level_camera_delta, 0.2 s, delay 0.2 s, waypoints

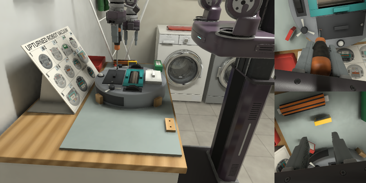R -29 265 1130, 0 100 0, 100 0 -5, 46. L -87 199 914, -1 100 0, -36 -1 -93, 30. Base. Camera 436, 1 46 89, 100 -3 0

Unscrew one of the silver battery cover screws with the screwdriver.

R500500500 L499502501501390500490 B500500500
